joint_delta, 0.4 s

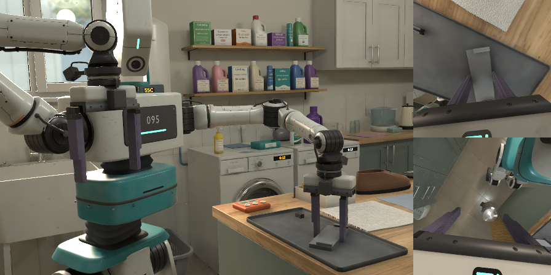R joints 2 130 30 130 -40 85 -132, 269 -258 1132, 0 0 -100, 0 100 0, 128. L joints 92 43 -104 82 -87 78 131, 533 268 878, 0 0 -100, 100 4 0, 59. Torso joints 371. Base. Camera 893 -782 1279, -58 80 -11, 81 58 -4

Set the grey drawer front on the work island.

R501500500500500500500500 L518505508507509522500490 B500500500
